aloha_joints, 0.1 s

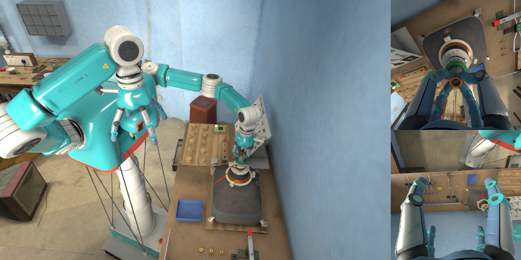R joints 133 68 -86 87 133 -113 -7, 365 -245 1418, 0 0 -100, 48 88 1, 126, tips 0 -73 123, 72 0 123, 0 72 123, -72 0 123. L joints 84 27 -66 56 -95 93 -2, 577 127 1057, -1 0 -100, 69 -73 -1, 15, tips 0 14 121, 14 0 121, 0 -15 121, -15 0 121. Torso joints 537. Base. Camera 706 -630 1806, -33 70 -63, 91 42 -1
[1.470, 0.471, -1.160, 0.975, -1.658, 1.630, -0.035, 0.12, 0.000, 0.014, 0.121, 0.014, 0.000, 0.121, 0.000, -0.015, 0.121, -0.015, 0.000, 0.121, 2.327, 1.185, -1.495, 1.516, 2.315, -1.981, -0.129, 1.00, 0.000, -0.073, 0.123, 0.072, 0.000, 0.123, 0.000, 0.072, 0.123, -0.072, 0.000, 0.123, 0.537, 0.000, 0.000, 0.000]

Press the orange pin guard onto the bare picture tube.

[1.473, 0.470, -1.159, 0.971, -1.658, 1.630, -0.038, 0.00, 0.000, 0.004, 0.115, 0.000, 0.000, 0.112, 0.000, -0.001, 0.112, -0.001, 0.000, 0.112, 2.326, 1.185, -1.495, 1.516, 2.314, -1.980, -0.129, 1.00, 0.000, -0.073, 0.123, 0.072, 0.000, 0.123, 0.000, 0.072, 0.123, -0.072, 0.000, 0.123, 0.537, 0.000, 0.000, 0.000]
